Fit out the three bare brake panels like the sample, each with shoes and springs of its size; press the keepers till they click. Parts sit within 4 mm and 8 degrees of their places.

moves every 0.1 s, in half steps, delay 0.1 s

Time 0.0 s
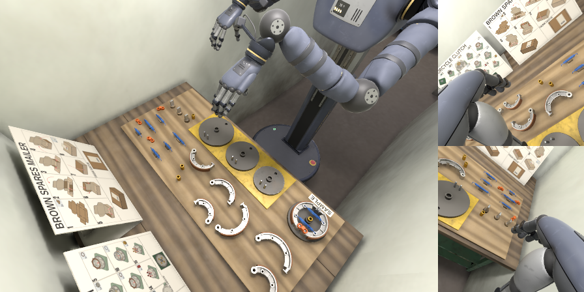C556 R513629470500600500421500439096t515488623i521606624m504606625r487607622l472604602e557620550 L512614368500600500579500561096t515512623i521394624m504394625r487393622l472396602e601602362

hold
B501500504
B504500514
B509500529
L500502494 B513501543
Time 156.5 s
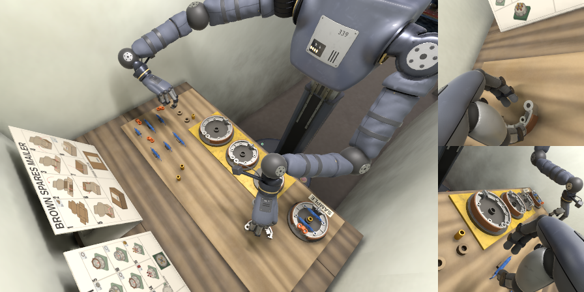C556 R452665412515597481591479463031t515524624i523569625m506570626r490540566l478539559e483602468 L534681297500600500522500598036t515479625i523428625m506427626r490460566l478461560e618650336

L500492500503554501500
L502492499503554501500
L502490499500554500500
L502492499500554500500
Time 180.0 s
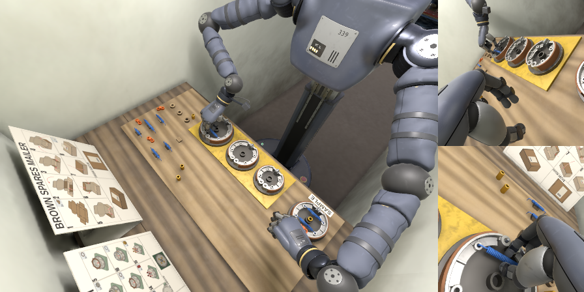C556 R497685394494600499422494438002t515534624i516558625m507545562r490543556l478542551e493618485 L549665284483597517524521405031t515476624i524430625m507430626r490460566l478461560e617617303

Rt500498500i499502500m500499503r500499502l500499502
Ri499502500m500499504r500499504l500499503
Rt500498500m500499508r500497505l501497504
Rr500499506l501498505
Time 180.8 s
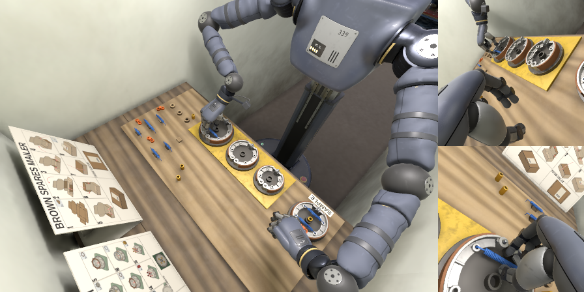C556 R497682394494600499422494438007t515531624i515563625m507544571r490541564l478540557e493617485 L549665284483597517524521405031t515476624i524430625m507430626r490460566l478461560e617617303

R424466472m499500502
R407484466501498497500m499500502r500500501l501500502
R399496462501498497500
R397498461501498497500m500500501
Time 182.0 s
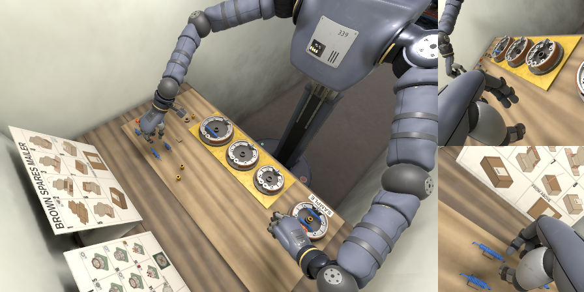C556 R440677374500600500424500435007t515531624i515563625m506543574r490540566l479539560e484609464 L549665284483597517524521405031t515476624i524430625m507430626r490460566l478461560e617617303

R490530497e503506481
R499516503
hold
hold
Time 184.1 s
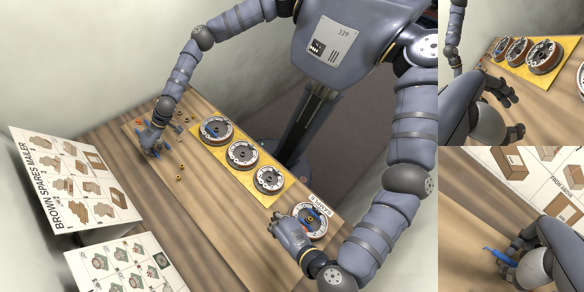C556 R438692368500600500425500434005t515532624i516561625m506543574r490540566l479539560e487616453 L549665284483597517524521405031t515476624i524430625m507430626r490460566l478461560e617616303

Rt500503500i500495500
Rt500503501i500500499
R501502502t500503500i500501499
Rt500502500
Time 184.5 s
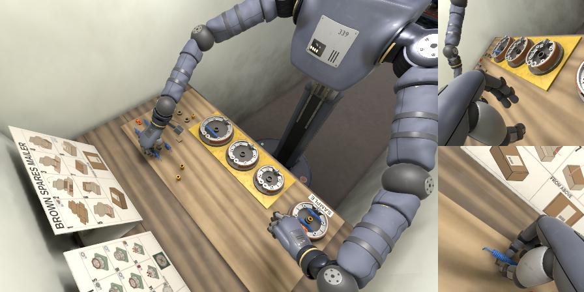C556 R438692368500600500425500434001t515535625i516559625m506544574r490540566l479539560e487616453 L549665284483597517524521405031t515476624i524430625m507430626r490460566l478461560e617616303

Rt500504498i501493499l500500499
Rt501508497i502488497m500500497r500500497l500500497
R500498500t501512496i502485496
R500482500m500500497r500500497
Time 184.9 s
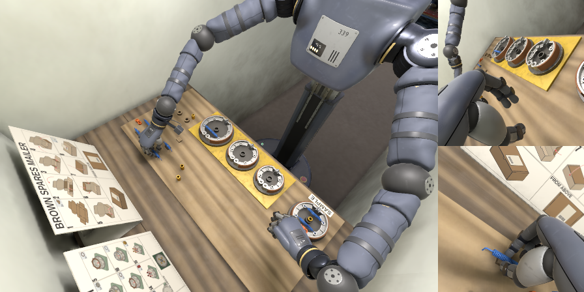C556 R438692368500600500425500434000t515537624i516557625m506544573r490540565l479539558e487616453 L549665284483597517524521405031t515476624i524430625m507430626r490460566l478461560e617616303

R504462500498500501500m500500497r500500497l501500497
R517438500m500500497r500500497
R535428501497500503500m500500497r500500497
R561436497497498503500m500500497r500500497l500500498e489478539
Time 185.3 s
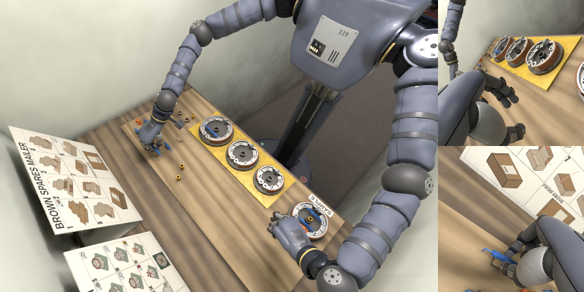C556 R441683368499600499425499434000t515536624i516556625m506544569r490540561l479539555e486613457 L549665284483597517524521405031t515476624i524430625m507430626r490460566l478461560e617616303

R585456497497498503500e494488535
R595476497497500503500m500500497r500501497l500500498e501502525
R600490497497500503500
R602496496497500503500m500500497l500501498
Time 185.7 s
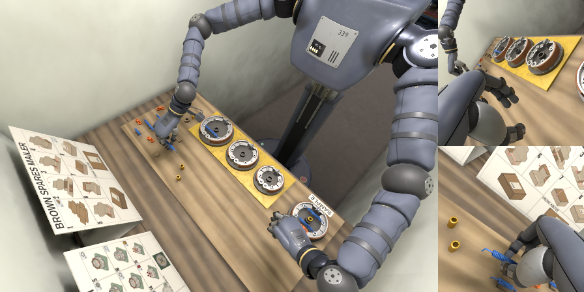C556 R459675368496600497425495434000t515536624i516556625m506544566r491540558l479539553e485611464 L549665284483597517524521405031t515476624i524430625m507430626r490460566l478461560e617617303

R604500498497500503500
R604500496497500503500t502512496m500501498r499501499
R602502496497500503500
R602502496497500503500r499501499l500501500e512526482
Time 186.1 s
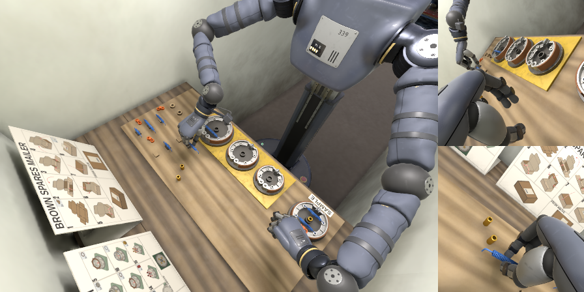C556 R481674366493600494425490434000t515536624i516556625m506545563r490541557l479540551e488616465 L549665284483597517524521405031t515476624i524430625m507430626r490460566l478461560e617616303

R603500498497500503500e515526477
R602500496497500503500e519532471
R602502496497500503500e524538467
R602504496497498503500e528542463
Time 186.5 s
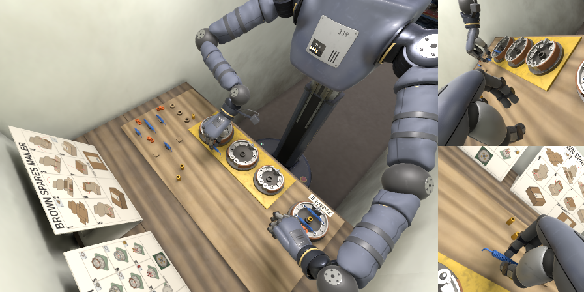C556 R503674365490599491425487435000t515536624i516556625m506545563r490542556l478541551e491622461 L549665284483597517524521405031t515476624i524430625m507430626r490460566l478461560e617616303

R600508497497500503500e533542459
R589516497497500503500
R572524497
R545534499
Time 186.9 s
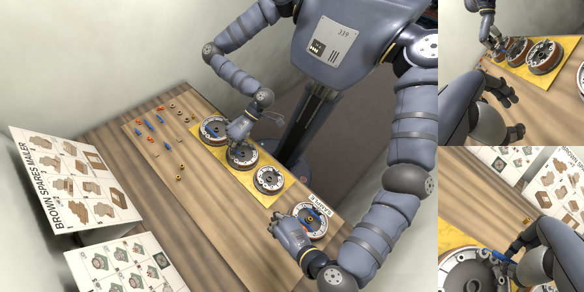C556 R523677364487599489426483435000t515536624i516556625m506545563r490542556l478541551e498631452 L549665284483597517524521405031t515476624i524430625m507430626r490460566l478461560e617616303

R520534501498500501500
R503522501
R500508500
hold
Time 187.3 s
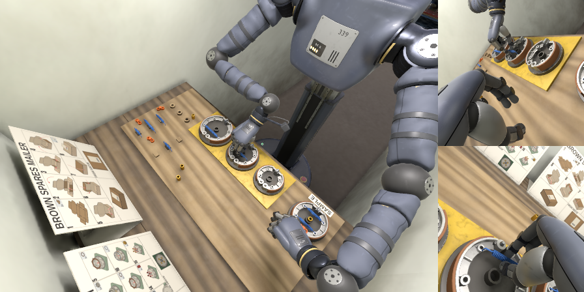C556 R527682364487598488426482435000t515536624i516556625m506545563r490542556l478541551e502636451 L549665284483597517524521405031t515476624i524430625m507430626r490460566l478461560e617616303

hold
hold
R500498500499502503500
R501498497496504506500
R503500497497506508500
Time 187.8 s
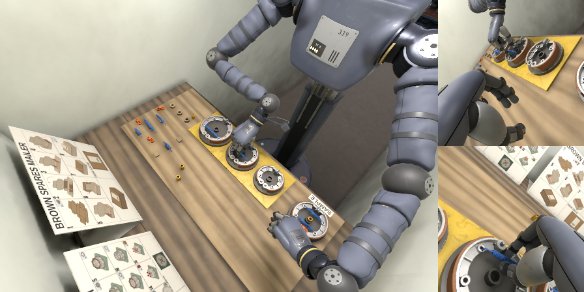C556 R527682364486598488426481435000t515536624i516556625m506545563r490542556l478541551e502636451 L549665284483597517524521405031t515476624i524430625m507430626r490460566l478461560e617616303

R503500497497506508500
R501502497
hold
R498506501
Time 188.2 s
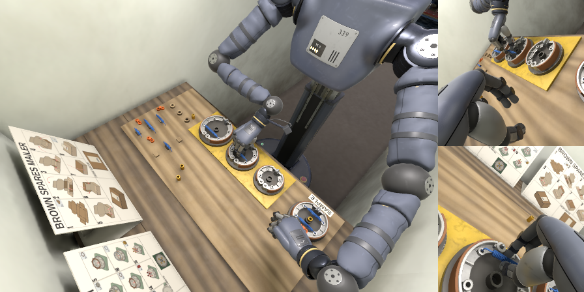C556 R527682363481597486425476439000t515536624i516556625m506545563r490542556l478541551e504638449 L549665284483597517524521405031t515476624i524430625m507430626r490460566l478461560e617616303

R498510501e497498497
R500512500
R499510498
R499506498
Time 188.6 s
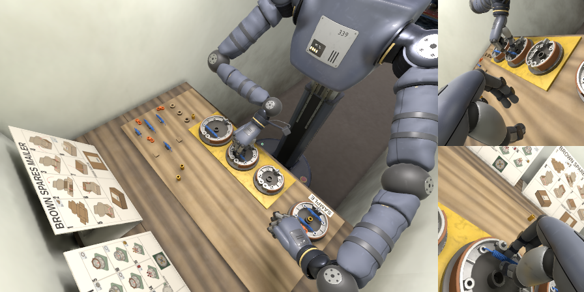C556 R527684363481597486425476438000t515536624i516556625m506545563r490542556l478541551e504638449 L549665284483597517524521405031t515476624i524430625m507430626r490460566l478461560e617617303

hold
hold
Rt501508497i501491496r500501500
Rt500503499i500497499
Rt500499500i500501500r500499500
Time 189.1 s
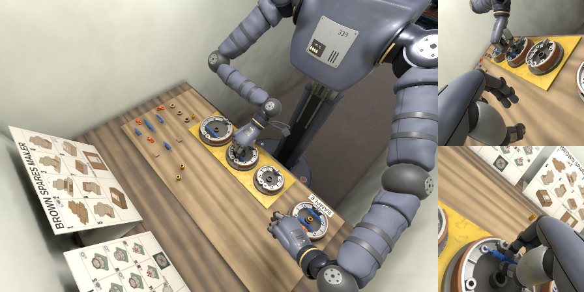C556 R526685363481597486425476438000t515536624i516556625m506545563r490542556l478541551e504638449 L549665284483597517524521405031t515476624i524430625m507430626r490460566l478461560e617617303

Rt500498500i500502500r500499500
Rt500497500i499503500
Rt500496500i499504500
Rt500496500
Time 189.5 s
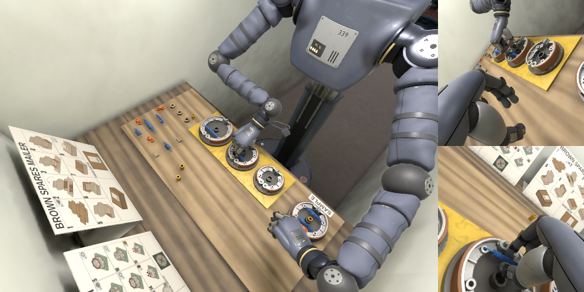C556 R526685363481597486425476438002t515535624i516559625m506545563r490541556l478541551e504638449 L549665284483597517524521405031t515476624i524430625m507430626r490460566l478461560e617617303

Rt500495501i500502500
Rt500495501
Rt500495501
R501498502t500495501
R501482502t500494501
R494464502
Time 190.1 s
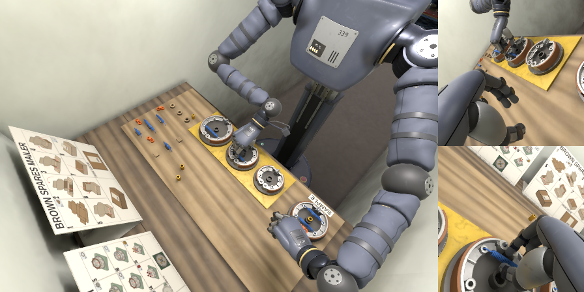C556 R526685363481597486425476438006t516532624i516561625m506545563r490541556l478541551e504638449 L549665284483597517524521405031t515476624i524430625m507430626r490460566l478461560e617617303

R468456506502500499500t500501500i500501500m500498503r500500503l500499501
R439458513503500497500m500498505r500499504l501498505e460460531
R416474520504500494500m500499507e453450549
R402490524504498494500r500499506l500499503e457450560
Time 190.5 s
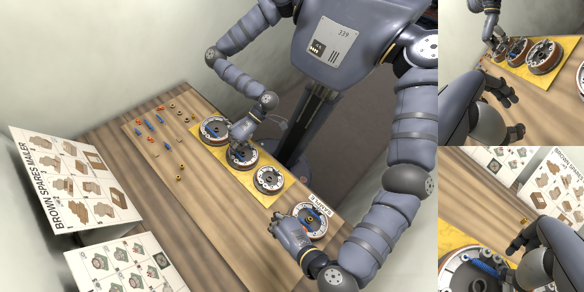C556 R520676365482598487425478438008t516529624i516562625m506543566r490541559l478540553e499633452 L549665284483597517524521405031t515476624i524430625m507430626r490460566l478461560e617616303

R398498525504498494500m500500503l500500502e462452562
R398498525505500491500m500500502r500500504l500500502e468452560
R398498525505500491500m500500502r500500502e474452553
R398498525504498494500m500500502l501500502e479454549
